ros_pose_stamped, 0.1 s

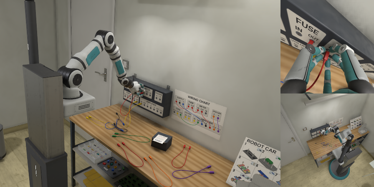R 791 122 1039, 83 -4 -55, -22 -94 -27, 29, tips 0 -22 147, 21 -7 147, 13 18 147, -12 19 147, -21 -8 147. Base. Camera -544 -1134 1688, 68 65 -34, 71 -70 9
pose: {position: {x: 0.7908, y: 0.1219, z: 1.0392}, orientation: {x: -0.865, y: 0.164, z: -0.470, w: 0.065}}
gripper: {position: 0.0292}
thumb: {thumb_x: 0.0000, thumb_y: -0.0222, thumb_z: 0.1469}
index: {index_x: 0.0213, index_y: -0.0070, index_z: 0.1468}
middle: {middle_x: 0.0134, middle_y: 0.0183, middle_z: 0.1469}
ring: {ring_x: -0.0123, ring_y: 0.0193, ring_z: 0.1466}
little: {little_x: -0.0213, little_y: -0.0076, little_z: 0.1470}
base: {forward: 0.0000, left: 0.0000, turn_left: 0.000}

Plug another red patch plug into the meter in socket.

pose: {position: {x: 0.7865, y: 0.1214, z: 1.0368}, orientation: {x: -0.843, y: 0.155, z: -0.510, w: 0.073}}
gripper: {position: 0.0294}
thumb: {thumb_x: 0.0000, thumb_y: -0.0221, thumb_z: 0.1469}
index: {index_x: 0.0216, index_y: -0.0071, index_z: 0.1469}
middle: {middle_x: 0.0132, middle_y: 0.0183, middle_z: 0.1469}
ring: {ring_x: -0.0126, ring_y: 0.0188, ring_z: 0.1466}
little: {little_x: -0.0212, little_y: -0.0073, little_z: 0.1471}
